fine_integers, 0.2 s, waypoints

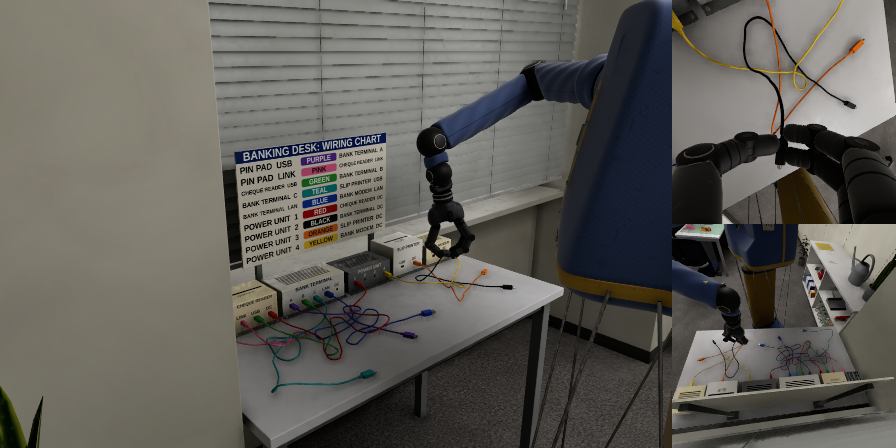R 502 -456 144, -18 -8 -98, -79 -59 19, 4, tips 0 -17 158, 15 8 159, -15 12 160. Camera 118 1081 721, 44 -85 -29, -89 -45 -2
50244,-45629,14383,26635,-13428,-1803,417,0,-1674,15791,1517,801,15926,-1517,1185,16011

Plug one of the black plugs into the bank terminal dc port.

53342,-43350,14995,24423,-17581,-2180,0,0,-206,14943,1517,-318,15291,-1517,-122,15287
